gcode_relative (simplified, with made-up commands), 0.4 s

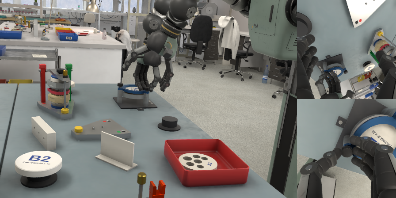R 560 5 944, 1 0 -100, 63 -77 0, 18, tips 0 -18 145, 23 15 147, 0 18 147, -23 16 146. L 603 232 1035, 37 -22 -91, 93 2 37, 112, tips 0 66 145, 23 -64 147, 0 -64 147, -23 -64 146. Base. Camera 737 1217 1241, -15 -95 -27, -99 13 8

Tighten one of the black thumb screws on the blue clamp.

T1 G91 G1 X0.4 Y0.0 Z-0.4 A0.1 B0.2 C-49.9 S0.7
T1 M100 (thumb) 0.0 10.0 -4.5
T1 M100 (index) 0.0 -6.1 -2.7
T1 M100 (middle) 0.0 -6.4 -2.7
T1 M100 (ring) 0.0 -6.5 -2.7
